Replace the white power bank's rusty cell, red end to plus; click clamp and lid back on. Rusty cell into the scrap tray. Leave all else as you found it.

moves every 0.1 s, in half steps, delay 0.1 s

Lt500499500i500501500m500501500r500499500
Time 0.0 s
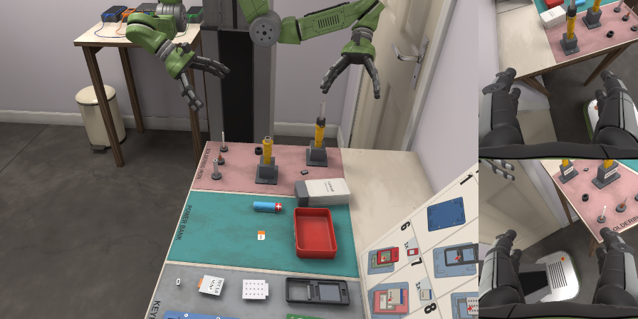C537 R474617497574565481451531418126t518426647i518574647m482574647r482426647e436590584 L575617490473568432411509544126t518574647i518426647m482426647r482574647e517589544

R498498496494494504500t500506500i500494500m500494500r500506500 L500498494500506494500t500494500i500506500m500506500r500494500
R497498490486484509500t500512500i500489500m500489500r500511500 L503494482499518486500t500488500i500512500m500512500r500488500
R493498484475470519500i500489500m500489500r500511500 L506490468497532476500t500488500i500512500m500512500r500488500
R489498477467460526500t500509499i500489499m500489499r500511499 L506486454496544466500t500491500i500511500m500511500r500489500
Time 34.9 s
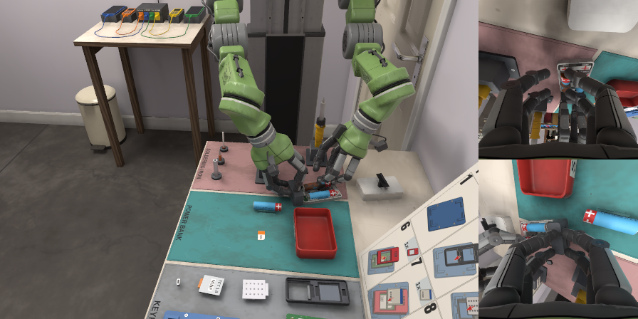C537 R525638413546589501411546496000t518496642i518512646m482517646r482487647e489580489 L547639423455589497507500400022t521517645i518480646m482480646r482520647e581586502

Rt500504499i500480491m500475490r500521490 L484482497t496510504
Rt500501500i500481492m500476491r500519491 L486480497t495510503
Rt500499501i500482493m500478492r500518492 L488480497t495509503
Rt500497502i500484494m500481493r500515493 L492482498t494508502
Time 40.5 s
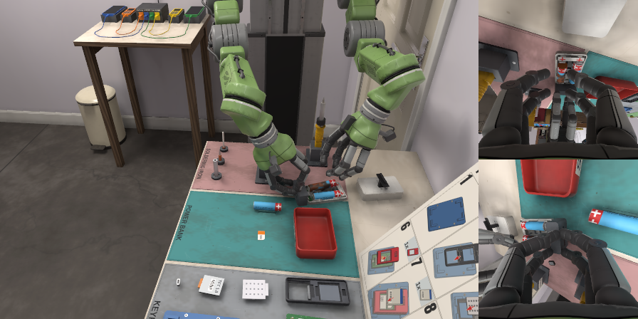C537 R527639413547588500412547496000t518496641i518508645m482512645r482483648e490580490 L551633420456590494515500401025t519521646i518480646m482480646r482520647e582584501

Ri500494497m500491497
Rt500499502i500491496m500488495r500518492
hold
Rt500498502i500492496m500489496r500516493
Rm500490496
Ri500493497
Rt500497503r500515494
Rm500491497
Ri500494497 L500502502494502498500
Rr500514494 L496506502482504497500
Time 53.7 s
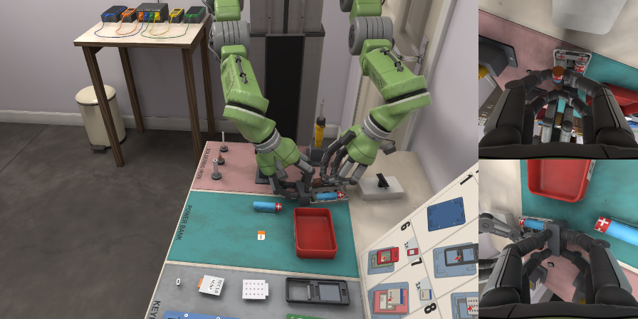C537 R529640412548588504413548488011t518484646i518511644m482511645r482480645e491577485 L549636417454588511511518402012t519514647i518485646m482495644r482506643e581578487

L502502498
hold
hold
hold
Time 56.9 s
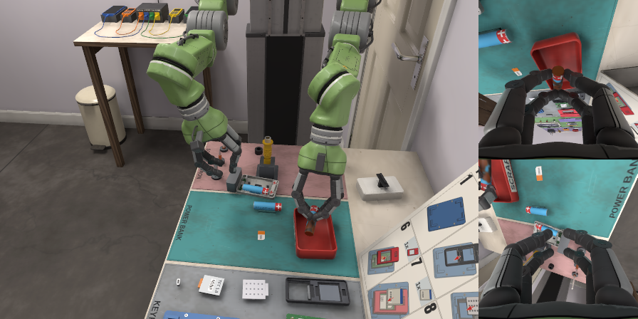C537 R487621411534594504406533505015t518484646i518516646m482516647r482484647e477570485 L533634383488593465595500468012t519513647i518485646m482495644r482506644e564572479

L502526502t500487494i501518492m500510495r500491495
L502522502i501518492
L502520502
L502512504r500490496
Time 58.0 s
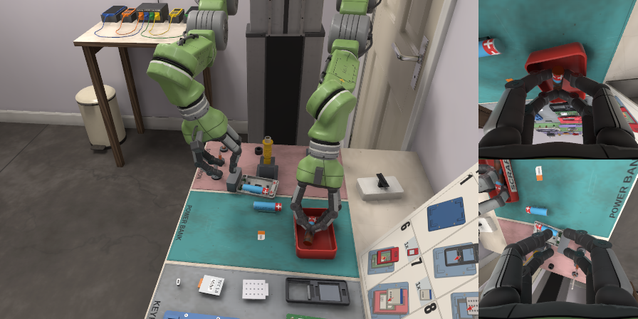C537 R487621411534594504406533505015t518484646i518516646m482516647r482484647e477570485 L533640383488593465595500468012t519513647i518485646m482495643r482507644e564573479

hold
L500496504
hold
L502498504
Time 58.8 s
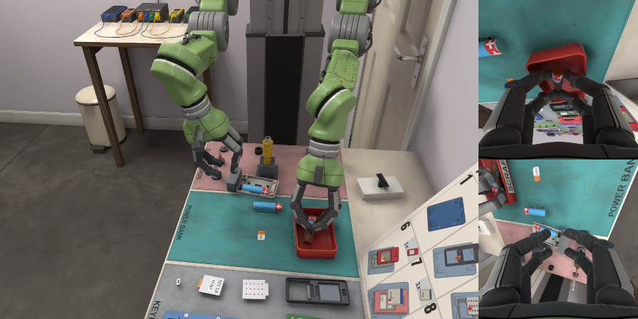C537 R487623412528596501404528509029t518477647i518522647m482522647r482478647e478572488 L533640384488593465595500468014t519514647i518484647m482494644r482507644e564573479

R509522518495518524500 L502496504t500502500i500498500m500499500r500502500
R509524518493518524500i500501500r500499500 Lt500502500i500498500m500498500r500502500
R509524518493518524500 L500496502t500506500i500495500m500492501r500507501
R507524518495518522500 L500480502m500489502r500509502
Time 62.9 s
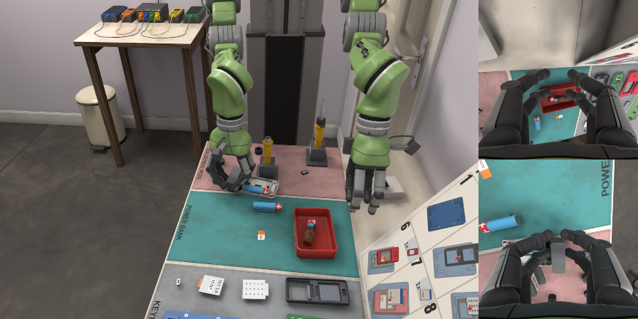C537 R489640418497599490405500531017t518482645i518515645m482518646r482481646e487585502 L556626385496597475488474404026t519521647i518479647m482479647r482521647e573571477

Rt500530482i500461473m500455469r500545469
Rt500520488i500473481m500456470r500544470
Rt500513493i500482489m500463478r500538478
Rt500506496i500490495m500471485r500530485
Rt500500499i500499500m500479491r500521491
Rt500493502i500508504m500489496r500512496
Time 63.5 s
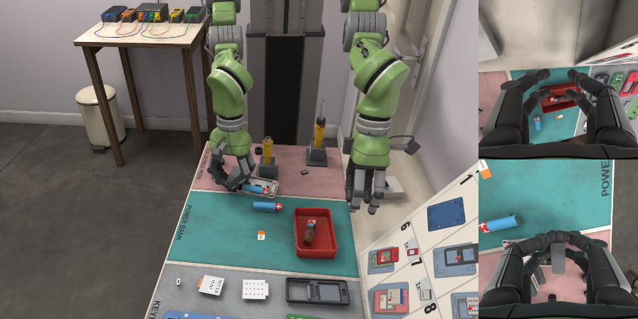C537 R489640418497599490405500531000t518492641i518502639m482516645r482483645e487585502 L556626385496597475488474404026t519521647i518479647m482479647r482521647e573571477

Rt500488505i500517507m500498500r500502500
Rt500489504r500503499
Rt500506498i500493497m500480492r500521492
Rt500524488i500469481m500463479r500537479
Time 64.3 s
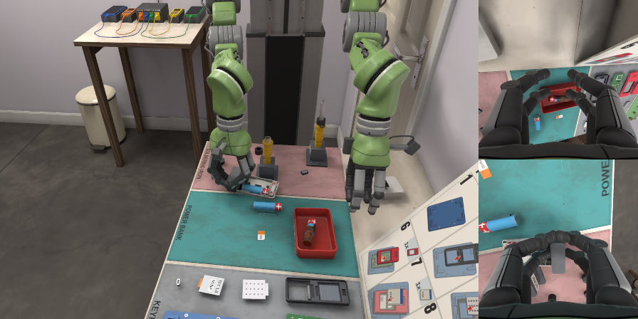C537 R489640418497599490405500531000t518492640i518503639m482516645r482483646e487585502 L556626385496597475488474404026t519521647i518479647m482479647r482521647e573571477

Rt500499500i500500501m500479491r500521491
Rt500493503i500508504m500488496r500512496
Rt500487504i500517506m500498499r500502499
Rt500489504
Rt500506497i500493496m500480491r500520491
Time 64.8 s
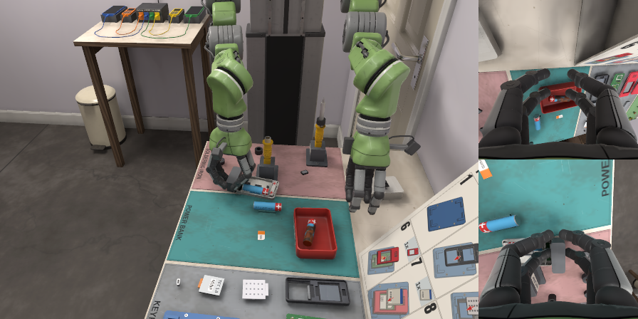C537 R489640418497599490405500531019t518481644i518515644m482518646r482481646e487585502 L556626385496597475488474404026t519521647i518479647m482479647r482521647e573571477

Rt500524489i500469482m500463479r500537479
Rt500530483i500460473m500455470r500545470
Rt500520489i500473482
Rt500513493i500483490m500463478r500538478
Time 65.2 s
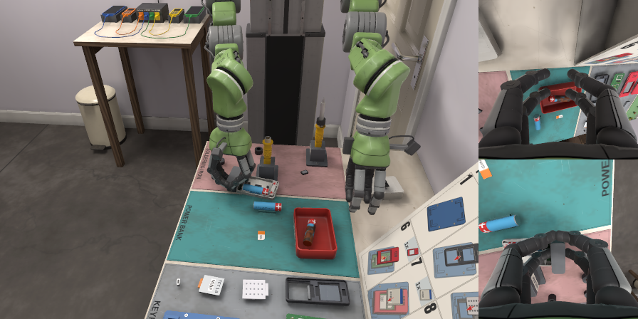C537 R489640418497599490405500531000t518492640i518502638m482516645r482483645e487585502 L556626385496597475488474404026t519521647i518479647m482479647r482521647e573571477

Rt500506497i500491496m500471485r500530485
Rt500499500i500500501m500479491r500521491
Rt500493502i500509504m500489496r500512496
Rt500487505i500517507m500498500r500502500
Rt500489504
Rt500506498i500493497m500480492r500520492
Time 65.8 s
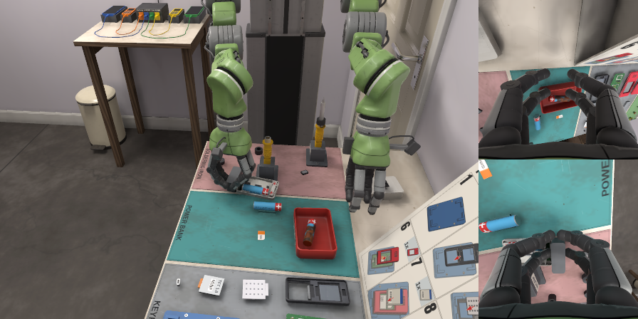C537 R489640418497599490405500531014t518483644i518513644m482518646r482482646e487585502 L556626385496597475488474404026t519521647i518479647m482479647r482521647e573571477

Rt501524488i500469481m500463479r500537479
Rt501531482i500460471m500455469r500545469
Rt500520488i500473480r500544470
Rt500512493i500483489m500463477r500538477
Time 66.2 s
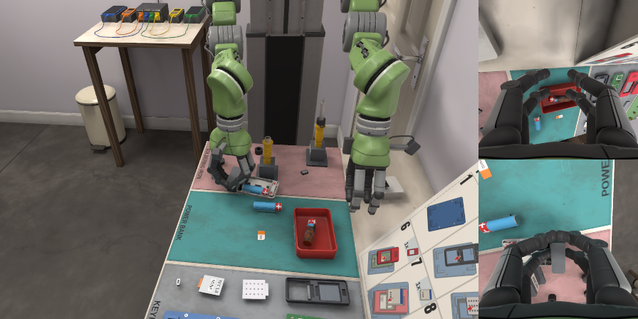C537 R489640418497599490405500531000t518493640i518502638m482516645r482483645e487585502 L556626385496597475488474404026t519521647i518479647m482479647r482521647e573571477

Rt500506497i500491496m500471485r500530485
Rt500499500i500500501m500479491r500521491
Rt500493503i500509505m500489496r500512496
R500500502t500487505i500517507m500498500r500502500
Rr500503499
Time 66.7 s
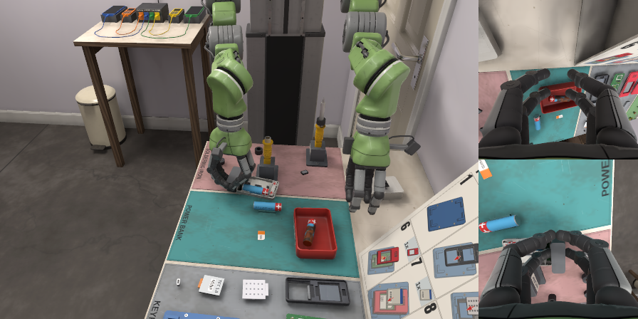C537 R489640418497599490405500531008t519486643i518509642m482518646r482482646e487585502 L556626385496597475488474404026t519521647i518479647m482479647r482521647e573571477

R500500502t500506497i500493496m500479491r500520491
Rt500524488i500469481m500463478r500537479
Rt500531483i500460472m500455469r500545470
Rt500520489i500473481
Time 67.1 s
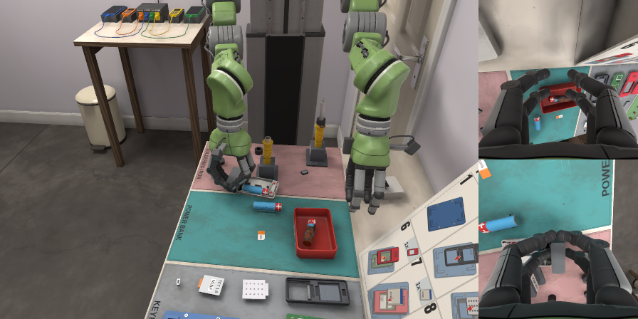C537 R489640418497599490405500531000t519493640i518502638m482516645r482483645e487585502 L556627385496597475488474404026t519521647i518479647m482479647r482521647e573571477

Rt500512493i500483490m500463477r500537478
Rt500506497i500491496m500470485r500529485
Rt500499500i500499501m500479491r500521491
R502486500498500500500t500492503i500508504m500488496r500511496
R502474498496500502500t500487505i500517507m500498500r500502500
R504470496492500504500t500489504
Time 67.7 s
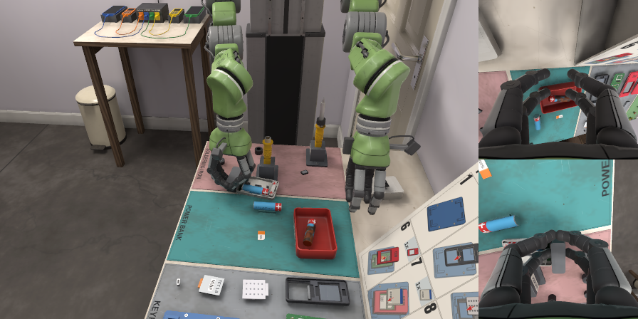C537 R489638418497599489405500531002t519488642i518506641m482517646r482482646e487584502 L556627385496597475488474404026t519521647i518479647m482479647r482521647e573571477

R504474494490500503500t500506497i500493496m500480491r500521491
R502480494492500502500t500524488i500469481m500463479r500538478
R500490498496500500500t500530483i500460472m500456470r500546469
Rt500520488i500473481
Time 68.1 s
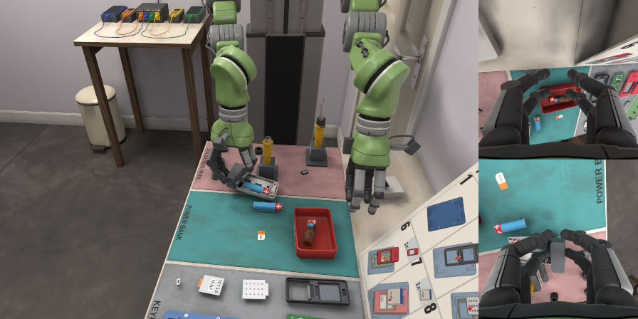C537 R490634416495598483405500531000t519492640i518503638m482516645r482482646e487584503 L557626385496597475488474404026t519521647i518479647m482479647r482521647e573571477

R500498502t500512493i500483490m500463477r500538477
Rt500506497i500492496m500471485r500530484
Rt500499500i500500501m500479491r500522491
Rt500493503i500509505m500489496r500512496
Rt500487504i500517507m500498499r500503499
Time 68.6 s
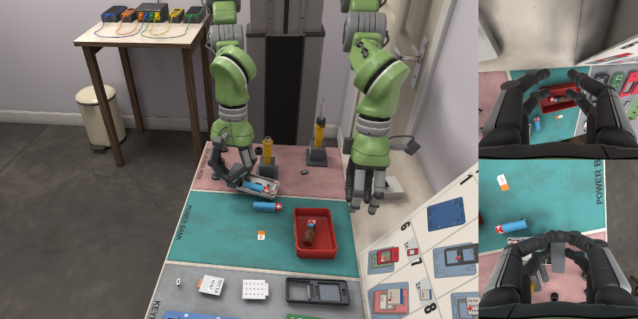C537 R490634416495598483405500531000t519491641i518503639m482517646r482482646e487584503 L556627385496597475488474404026t519521647i518479647m482479647r482521647e573571477

Rt500489504m500498499r500503499
Rt500507497i500491495m500478490r500523490
Rt500525488i500468480m500462478r500539477
Rt500530483i500461473m500456471r500546469
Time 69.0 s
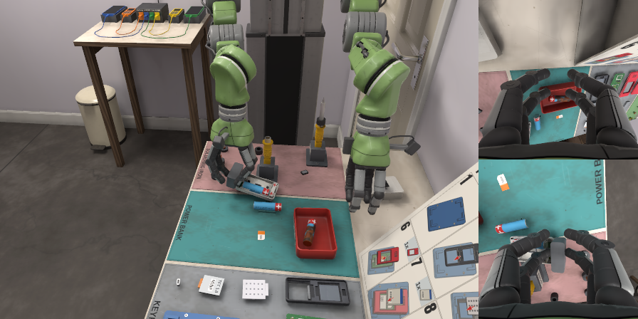C537 R490634416495598483405500531000t519491641i518504639m482516645r482482646e487584503 L556627385496597475488474404026t519521647i518479647m482479647r482521647e573571477

Rt500519489i500474482
Rt500513492i500482489m500462477r500540475
Rt500507496i500490495m500469484r500532483
Rt500501499i500499500m500478490r500524489
Rt500494502i500507504m500487495r500514494
Rt500488505i500517507m500497500r500504499
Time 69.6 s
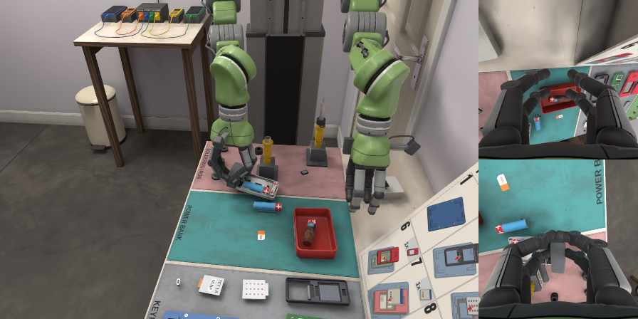C537 R490634416495598483405500531000t519490641i518504639m482516645r482482646e487584503 L556626385496597475488474404026t519521647i518479647m482479647r482521647e573571477

Rt500488505i500516507m500498500r500503499
Rt500501500i500499500m500486495r500516494
Rt500519491i500475486m500468483r500534482
Rt500531482i500460472m500456470r500546469
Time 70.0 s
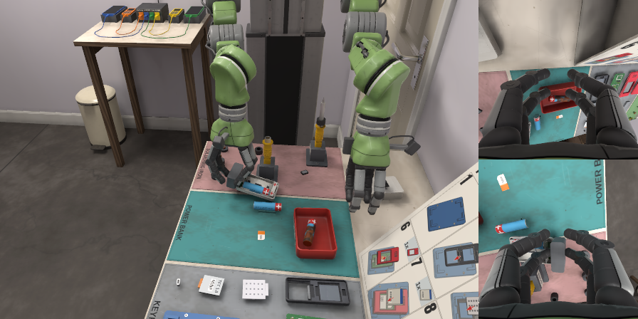C537 R490634416495598483405500531014t519483644i518513644m482517646r482481646e487584503 L556626385496597475488474404026t519521647i518479647m482479647r482521647e573571477

Rt500524486i500469477
Rt500515492i500480487m500460475r500541474
Rt500508496i500488494m500467482r500533482
Rt500502499i500497499m500476489r500525488
Rt500495502i500505503m500485494r500516494
Rt500489504i500514506m500495499r500506498
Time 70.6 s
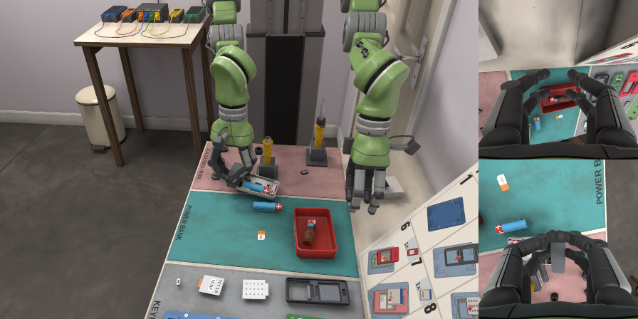C537 R490634416495598483405500531000t519491641i518504639m482517645r482482646e487584503 L556626385496597475488474404026t519521647i518479647m482479647r482521647e573571477

Rt500488504i500516506m500498499r500503499
Rt500501500i500499500m500484494r500517493
Rt500519491i500475486m500466482r500535481
Rt500530483i500461473m500456470r500546469
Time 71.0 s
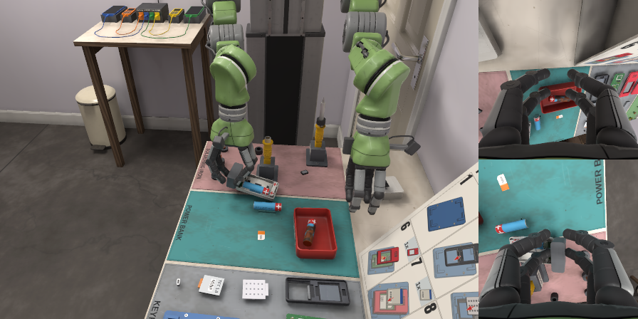C537 R490634416495598483405500531013t519484644i518512643m482517645r482482646e487584503 L556627385496597475488474404026t519521647i518479647m482479647r482521647e573571477

Rt500523487i500470479
Rt500514492i500481488m500462476r500540475
Rt500507496i500490495m500469484r500532483
Rt500501499i500498499m500478490r500523489
Rt500494502i500507503m500487495r500514494
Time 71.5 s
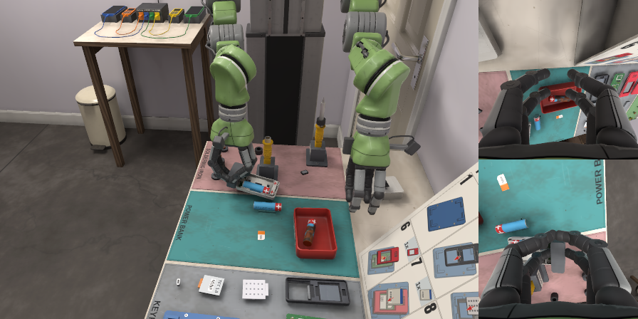C537 R490634416495598483405500531000t519491641i518502639m482516645r482482646e487584503 L556626385496597475488474404026t519521647i518479647m482479647r482521647e573571477

Rt500488505i500516507m500497500r500504499
Rt500488504i500516507m500498500r500503499
Rt500502499i500498499m500484494r500518493
Rt500521490i500473485m500466482r500535481
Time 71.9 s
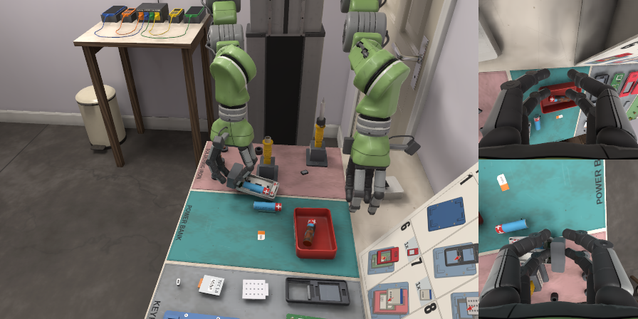C537 R490634416495598483405500531013t519484643i518513643m482517646r482482646e487584503 L556626385496597475488474404026t519521647i518479647m482479647r482521647e573571477

Rt500531483i500460472m500456470r500546469
Rt500523487i500470479
Rt500514492i500481488m500462476r500540476
Rt500507496i500489494m500469483r500532483
Rt500501500i500498500m500477490r500523490
Rt500494502i500507504m500487495r500514495
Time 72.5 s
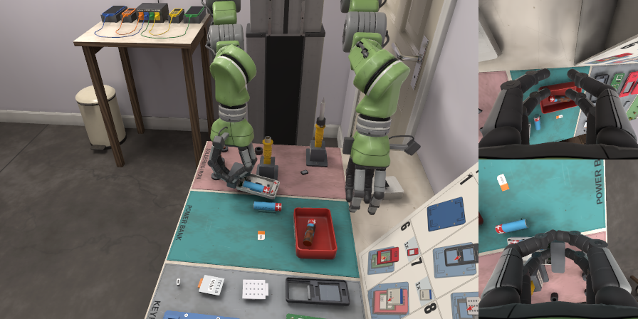C537 R490634416495598483405500531000t519491641i518503639m482516646r482482646e487584503 L556626385496597475488474404026t519521647i518479647m482479647r482521647e573571477

Rt500488504i500516507m500497499r500504499
Rt500488504i500516506m500498499r500503499
Rt500504498i500494497m500480492r500521491
Rt500523489i500470481m500463479r500538478
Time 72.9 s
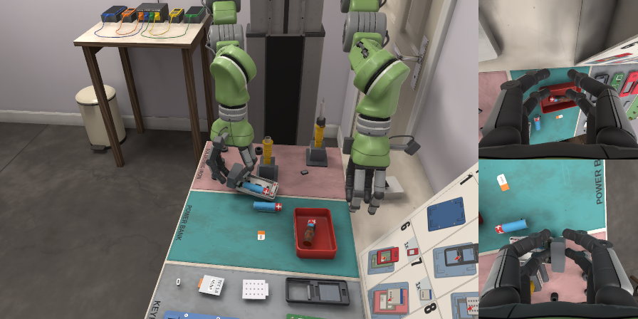C537 R490634416495598483405500531010t519485643i518511643m482517646r482482646e487584503 L556626385496597475488474404026t519521647i518479647m482479647r482521647e573571477

Rt499530483i500460472m500456470r500546469
Rt500521488i500473480
Rt500512494i500484491m500464479r500538478
Rt500506497i500492497m500472486r500530485
Rt500499500i500501501m500480492r500521491
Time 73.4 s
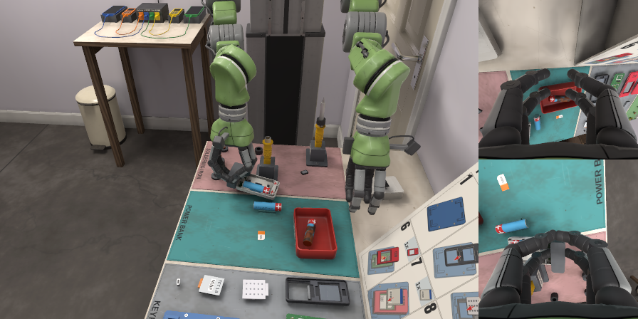C537 R490634416495598483405500531000t519492641i518503639m482516645r482482646e487584503 L556627385496597475488474404026t519521647i518479647m482479647r482521647e573571477

Rt500492503i500509505m500490497r500511496
Rt500487504i500517506m500498499r500503499
Rt500489504i500515506m500498499
Rt500506497i500493496m500480491r500521491
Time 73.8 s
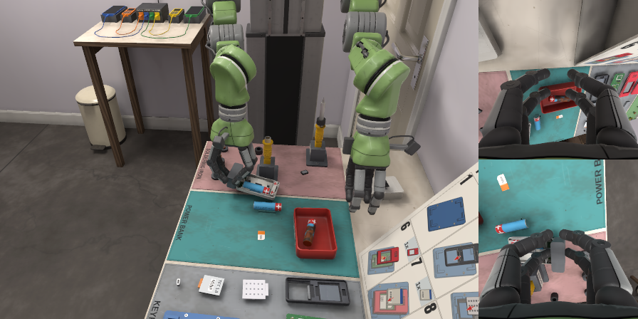C537 R490634416495598483405500531019t519481644i518515644m482518646r482481646e487584503 L556626385496597475488474404026t519521647i518479647m482479647r482521647e573571477

Rt500524488i500469481m500463479r500538478
Rt500531483i500460472m500456470r500546469
Rt500519489i500474482m500458472r500544471
R512496497498498500500t500511495i500485492m500465480r500536479
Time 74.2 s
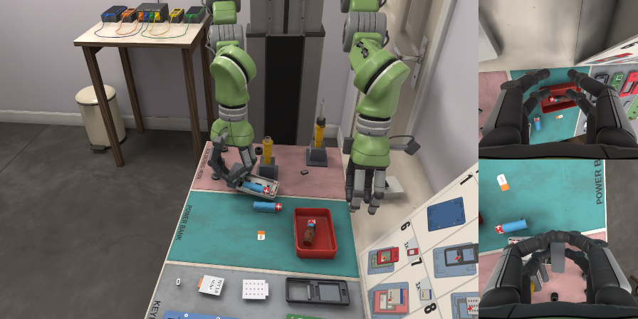C537 R490634416495598483405500531000t519493640i518502638m482516645r482483646e487584503 L556626385496597475488474404026t519521647i518479647m482479647r482521647e573571477

R527492489500494500500t500504498i500494497m500473487r500528486
R539492486500488500500t500498501i500502502m500482493r500519492
R547494484500486500500t500491503i500511505m500492497r500509497
R555496487500486500500t500487505i500516507m500498500r500503500
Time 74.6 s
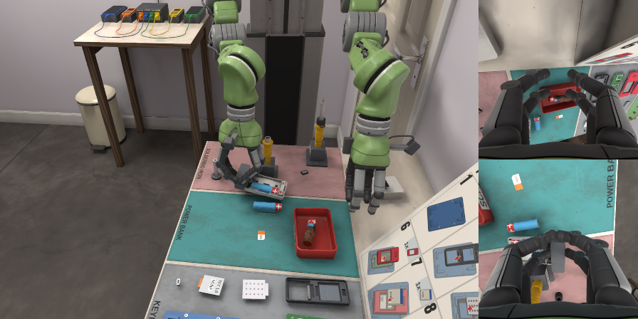C537 R499633413496598483403500523005t519487642i518508641m482517646r482482646e490583500 L556627385496597475488474404026t519521647i518479647m482479647r482521647e573571477

R561494487498484500500t500493503i500510504m500494498r500507498
R565498487498484500500t500511496i500485493m500475489r500527488
R563498487500484498500t500528485i500465477m500460474r500542473e523494475 Le500496496
R561500489500484498500t500528484i500463474m500456470r500546469
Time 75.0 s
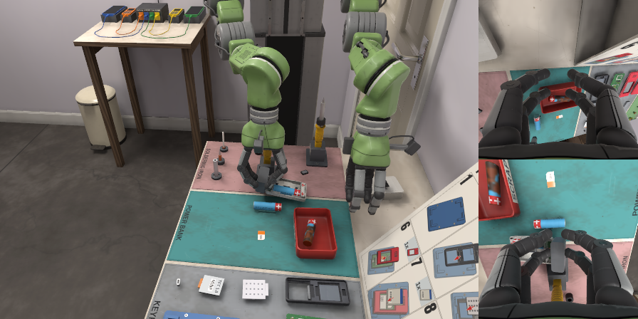C537 R512633410498598482401500511000t519492640i518502638m482516645r482483646e495581496 L557626385496597475488474404026t519521647i518479647m482479647r482521647e573571477

R559502491500486500500t500517489i500477484m500458472r500543471
R559504491500486500500t500511494i500486492m500465480r500536479
R556504493500486498500t500504497i500494497m500473487r500528486
R550508495498488498500t500498501i500503502m500482493r500519492
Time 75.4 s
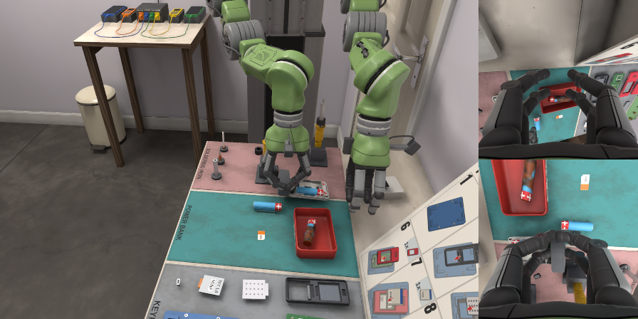C537 R523634408500598483400500502000t519492640i518502638m482516645r482482646e500579492 L557627385496597475488474404026t519521647i518479647m482479647r482521647e573571477

R546510494498488498500t500491504i500511506m500492498r500509497
R532516496500492500500t500487505i500517507m500498500r500503499
R516520499500496500500t499493503i500510504m500494498r500507498
R502520502t499512495i500485492m500474488r500526488
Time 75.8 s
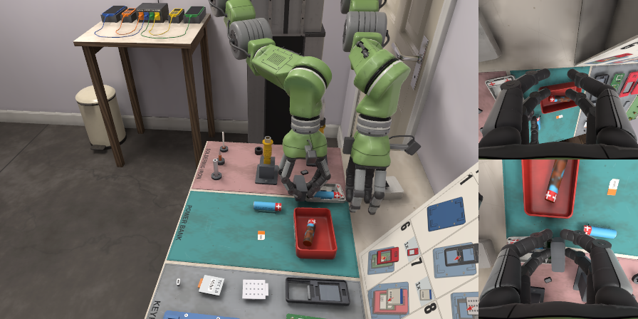C537 R531638406500598482400500496019t519481645i518515645m482518646r482481646e503578490 L557627385495597475488474404026t519521647i518479647m482479647r482521647e573571477

R498518504t500528485i500465477m500459474r500541474
R498512504t500528483i500463474m500455469r500544470
Rt500517489i500477484m500457471r500542473
Rt500510494i500485492m500464479r500534481
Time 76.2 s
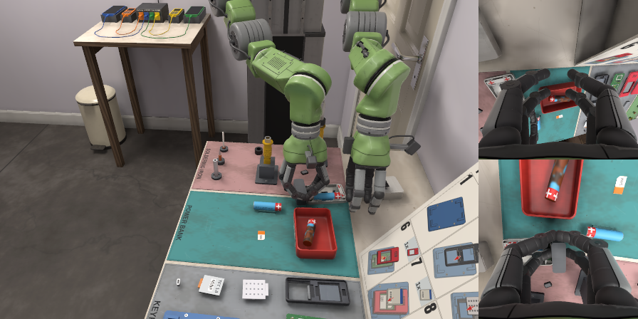C537 R531640406501598482400500496000t518493640i518502638m482517645r482484645e503578490 L557626385495597475488474404026t519521647i518479647m482479647r482521647e573571477

Rt500504498i500494498m500472487r500526488
Rt500497501i500502502m500481492r500517493
Rt500491503i500511505m500491497r500508498
Rt500487504i500517506m500497499r500501500
Rt500497501i500505502m500487495r500512496
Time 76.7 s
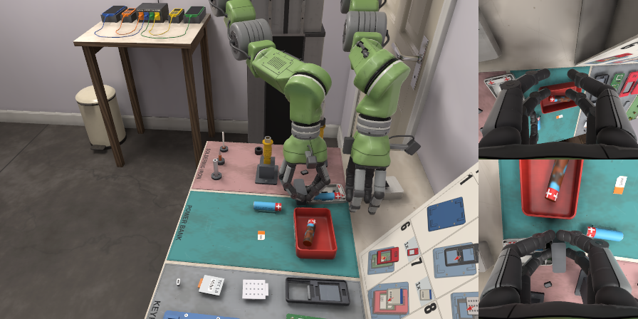C537 R531640406501598482400500496016t518482644i518514644m482518646r482482645e503578490 L557626385495597475488474404026t519521647i518479647m482479647r482521647e573571477

Rt500515493i500481489m500469484r500529485
Rt500530484i500462474m500455471r500544472
Rm500455471r500543472
Rt500514492i500480486m500462477r500537478
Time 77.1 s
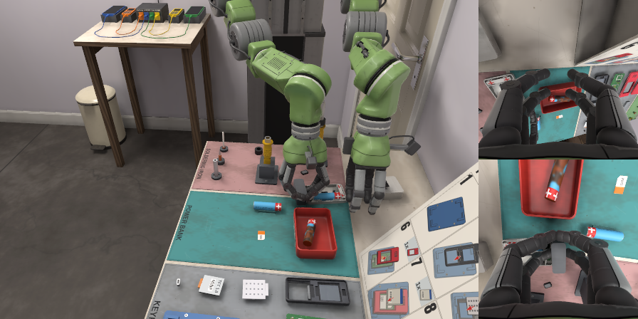C537 R531640406501598482400500496000t518493640i518502638m482517645r482484644e503578490 L557627385495597475488474404026t519521647i518479647m482479647r482521647e573571477

R500500504t500498501i500501501m500482492r500517493
Rt500482505i500522508m500503500r500496501
R498498502t500478506i500528509m500509502r500490502
R498498502t500482505i500524507m500510502r500489502
R498496502t500492502i500512503m500509502r500490502
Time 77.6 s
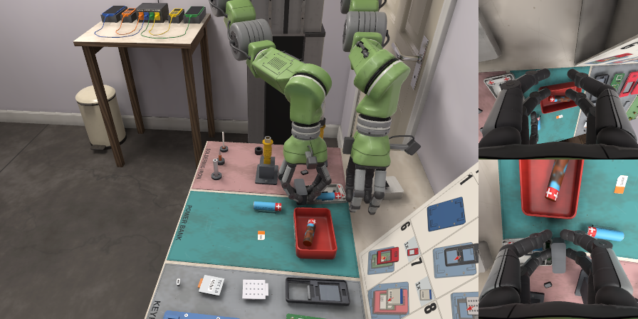C537 R531640406501598482400500496031t518475645i518522645m482521646r482478646e503578490 L557626385495597475488474404026t519521647i518479647m482479647r482521647e573571477

Rt500499501m500504501r500496501
R500494502t500501500i500500501m500500499r500499500
R500482502i500499500m500499499
R500466502t500501500r500501500
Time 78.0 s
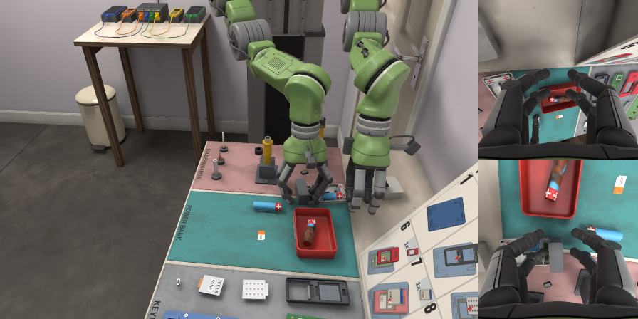C537 R531639407501598482400500496041t518472647i518528647m482527647r482473647e503578490 L557626385495597475488474404026t519521647i518479647m482479647r482521647e573571477

R484456505502502496500t500501500
R461450510504502490500
R431456517509504482500t500501500i500499500 L484498509498500500500
R405466519515508475500t500501500 L461498520494500502500
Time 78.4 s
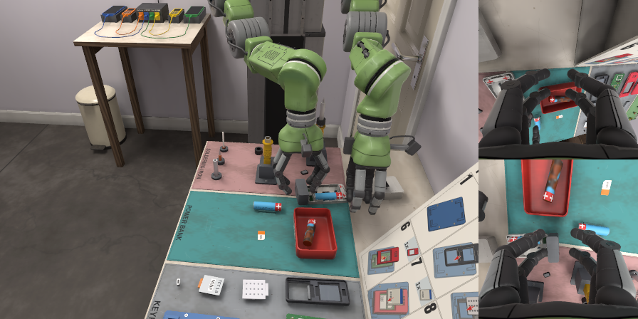C537 R523629408507599485400507498039t518473646i518528647m482526646r482474647e498577492 L556627386495597474489474404026t519521647i518479647m482479647r482521647e572571478

R389474524517508471500e432498499 L430498531492500504500
R385476524518508469500e430496496 L406498541494500504500
R387478524517508471500 L394502545502500502500e459504514
R393478523517508473500 L390510545514500501500e450490490
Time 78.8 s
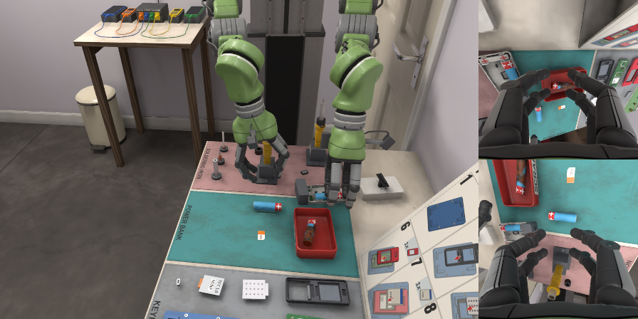C537 R503624412526596495404526505038t518474646i518527647m482526646r482474647e484576492 L540626392494595471489470405026t519521647i518479647m482479647r482521647e566574484

R413482520513506477500 L392518543526502497500e440464463
R437486513509506482500 L396520539534502494500e431434444
R466492508506504490500 L416518532532500492500e433424443
R488496503 L443512525524500493500e446428449
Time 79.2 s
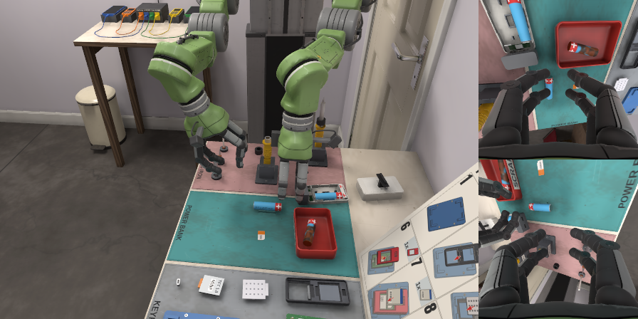C537 R486621416541591502409541513037t518474646i518527647m482526646r482474647e475572490 L515631401498600493488492401026t519521647i518479647m482479647r482521647e552563475

L469504518514500495500
L489498511506500498500
L498498506
hold
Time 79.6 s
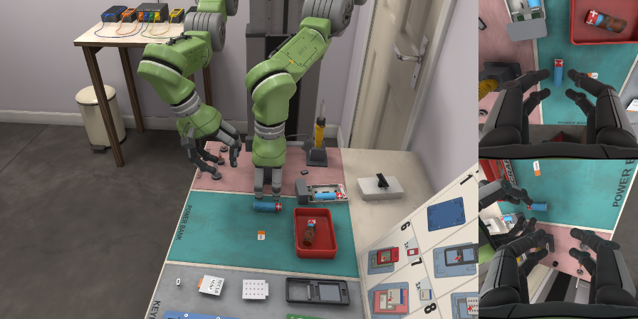C537 R486621415541591502409540513037t518474646i518527647m482526646r482474647e475572490 L511632403500600500488500401026t519521647i518479647m482479647r482521647e548557471

hold
hold
L502516502502500500500
R502498504 L502532500
